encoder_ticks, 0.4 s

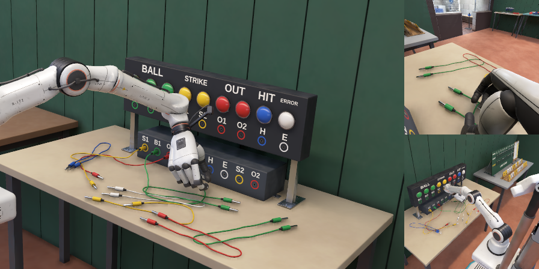R joints 14 64 50 -70 95 135, 733 -358 47, 31 -41 -86, -89 -45 -10, 13, tips 24 42 155, 24 91 157, 9 62 105, -14 57 94, -30 55 85. Torso joints 523. Base. Camera -639 -1308 755, 77 56 -30, 60 -80 7
2207,2782,2618,1252,3125,3587,13,24,42,155,24,91,157,9,62,105,-14,57,94,-30,55,85,523,0,0,2048

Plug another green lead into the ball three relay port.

2263,2890,2454,1179,3184,3472,13,24,42,155,24,91,157,8,61,105,-14,57,93,-30,56,84,523,0,0,2048
